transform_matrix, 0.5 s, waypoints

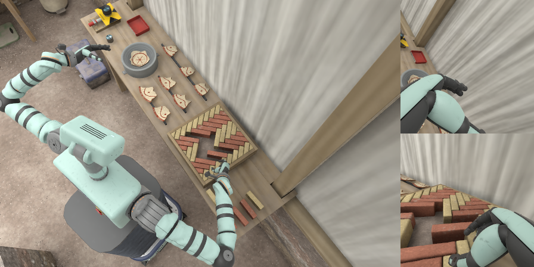R 420 -247 905, 4 60 -80, 100 -7 -1, 24, tips 13 14 105, 13 65 106, 5 36 62. L 377 332 1323, 56 -82 -10, -74 -55 38, 81, tips 13 10 103, 18 -89 104, 3 -89 105. Base. Camera 20 -487 2343, 30 26 -92, 65 -76 0
right matrix: 0.061 0.998 0.035 0.420 0.795 -0.070 0.602 -0.247 0.603 -0.009 -0.798 0.905; gripper: 0.024; thumb: 0.013 0.014 0.105; index: 0.013 0.065 0.106; middle: 0.005 0.036 0.062
left matrix: 0.368 -0.744 0.558 0.377 0.136 -0.551 -0.824 0.332 0.920 0.379 -0.101 1.323; gripper: 0.081; thumb: 0.013 0.010 0.103; index: 0.018 -0.089 0.104; middle: 0.003 -0.089 0.105
base: 0.000 0.000 0.000

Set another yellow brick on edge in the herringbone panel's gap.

right matrix: 0.285 0.936 0.208 0.352 0.764 -0.352 0.540 -0.333 0.579 0.005 -0.815 0.888; middle: 0.005 0.036 0.061
left matrix: 0.367 -0.743 0.559 0.376 0.135 -0.552 -0.823 0.332 0.920 0.378 -0.102 1.323
